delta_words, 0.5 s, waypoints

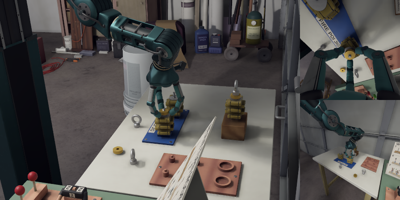R 14 556 1135, 0 100 -1, 27 -1 -96, 33, tips 0 -25 153, 21 12 152, -22 13 152. Base. Camera 647, -2 42 91, 100 5 0

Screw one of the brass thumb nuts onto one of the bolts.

R up 1 ccw 66 open 1t500500500i500500500m500500500 B500500500
